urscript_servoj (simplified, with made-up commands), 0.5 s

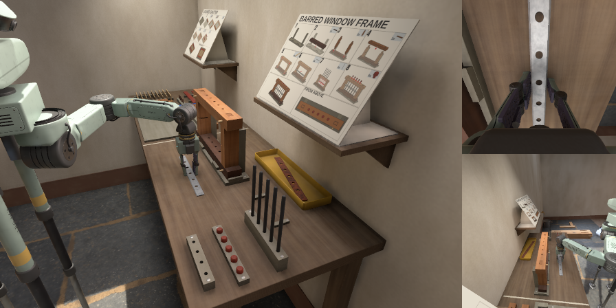R joints -71 91 88 116 -92 -92 46, 655 98 18, 0 0 -100, -100 2 0, 30. Torso joints 609. Base. Camera 444 -871 622, 33 81 -48, 93 -38 0
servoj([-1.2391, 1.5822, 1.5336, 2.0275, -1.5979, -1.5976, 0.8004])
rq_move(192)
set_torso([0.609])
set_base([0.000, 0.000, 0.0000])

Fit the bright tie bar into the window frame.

servoj([-1.2384, 1.5955, 1.5055, 2.0246, -1.6238, -1.6179, 0.8004])
rq_move(206)
